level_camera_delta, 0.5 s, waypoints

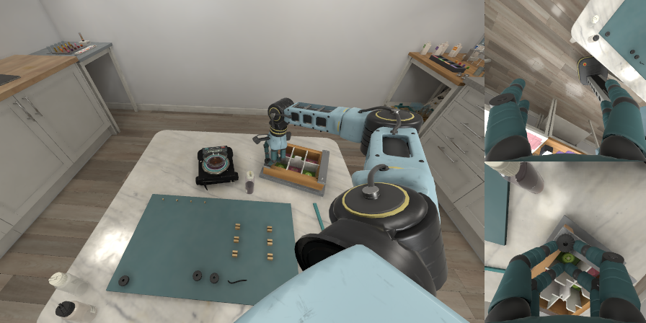R 126 552 556, -1 100 0, -25 0 97, 19, tips 18 -17 131, 19 18 131, -19 5 127, -19 -8 127. L -480 178 -109, 0 100 0, 85 0 53, 112, tips 19 66 131, 19 -66 131, -19 -66 131, -19 66 131. Base. Head -43 46. Camera 653, 0 71 70, 100 0 0

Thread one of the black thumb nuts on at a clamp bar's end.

R500505498500514499484t500510497i501483494m500498499r500503499 L500500500 B500500500
